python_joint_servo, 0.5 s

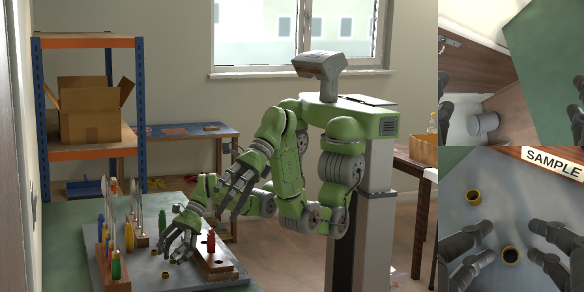R joints -31 -1 66 56 29 -92 116, 610 126 46, 58 38 -72, 54 -84 0, 37, tips 18 -26 147, 18 26 147, -18 26 147, -18 -27 147. L joints 32 23 74 66 117 158 141, 543 469 321, 66 33 -68, -29 -72 -63, 126, tips 18 74 147, 18 -74 147, -18 -74 147, -18 74 147. Torso joints 541. Base. Camera 922 1658 745, -28 -93 -22, -96 29 1
right.servo_j([-0.536, -0.013, 1.146, 0.985, 0.511, -1.612, 2.020])
right.gripper.move(0.037)
right.move_thumb(0.018, -0.026, 0.147)
right.move_index(0.018, 0.026, 0.147)
right.move_middle(-0.018, 0.026, 0.147)
right.move_ring(-0.018, -0.027, 0.147)
left.servo_j([0.567, 0.409, 1.295, 1.151, 2.034, 2.751, 2.462])
left.gripper.move(0.126)
left.move_thumb(0.018, 0.074, 0.147)
left.move_index(0.018, -0.074, 0.147)
left.move_middle(-0.018, -0.074, 0.147)
left.move_ring(-0.018, 0.074, 0.147)
torso.move(0.541)
base.move(0.000, 0.000, 0.000)

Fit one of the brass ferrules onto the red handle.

right.servo_j([-0.537, -0.008, 1.131, 1.004, 0.516, -1.624, 2.026])
right.gripper.move(0.029)
right.move_thumb(0.018, -0.020, 0.147)
right.move_index(0.018, 0.020, 0.147)
right.move_middle(-0.018, 0.021, 0.147)
right.move_ring(-0.018, -0.021, 0.147)
